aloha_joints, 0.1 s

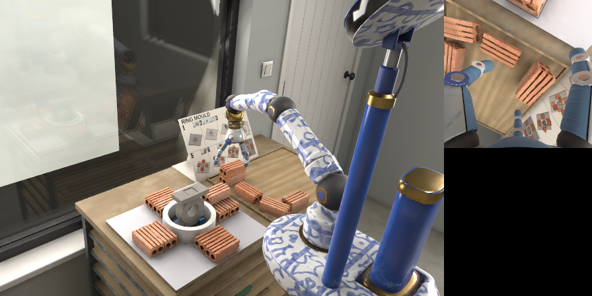R joints 16 59 1 54 -3 79 -10, 604 -164 151, -21 2 -98, 97 -8 -21, 142, tips 0 -54 147, 81 46 141, -81 47 141. Torso joints 589. Base. Camera -384 961 984, 62 -64 -46, -69 -72 7
[0.279, 1.030, 0.010, 0.944, -0.050, 1.375, -0.179, 1.00, 0.000, -0.054, 0.147, 0.081, 0.046, 0.141, -0.081, 0.047, 0.141, 0.589, 0.000, 0.000, 0.000]

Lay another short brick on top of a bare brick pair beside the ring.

[0.316, 1.122, 0.004, 0.788, -0.053, 1.408, -0.214, 1.00, 0.000, -0.054, 0.147, 0.082, 0.047, 0.141, -0.082, 0.047, 0.141, 0.589, 0.000, 0.000, 0.000]
